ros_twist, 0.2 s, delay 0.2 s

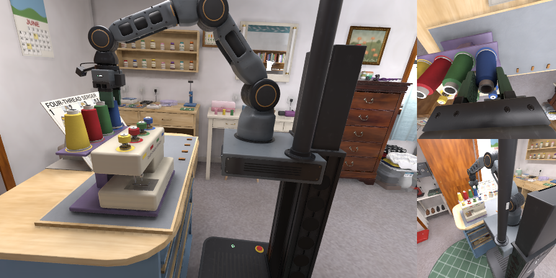R 561 108 284, 0 0 -100, 6 -100 0, 38. Base. Camera 179 744 406, 8 -94 -33, -99 -10 5

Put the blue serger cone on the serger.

twist: {linear: {x: 0.001, y: -0.001, z: -0.007}, angular: {x: -0.04, y: 0.00, z: 0.00}}
gripper: {position: 0.048}
cmd_vel: {linear: {x: 0.000, y: 0.000}, angular: {z: 0.00}}
